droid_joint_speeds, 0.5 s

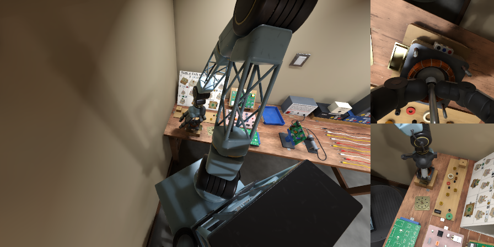R joints 48 22 25 136 -11 25 -83, 465 -166 105, 3 8 -100, 36 93 8, 7, tips 0 -17 158, 30 107 171, 0 13 160, -30 100 174. Torso joints 473. Base. Camera 5 167 836, 53 -29 -80, -49 -87 0

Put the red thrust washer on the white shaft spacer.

[0.00, 0.00, 0.00, 0.00, 0.00, 0.00, 0.00, 0.90, 0.000, -0.007, 0.000, 0.000, 0.024, -0.015, 0.000, 0.011, 0.000, 0.000, 0.033, -0.021, 0.000, 0.000, 0.000, 0.000]
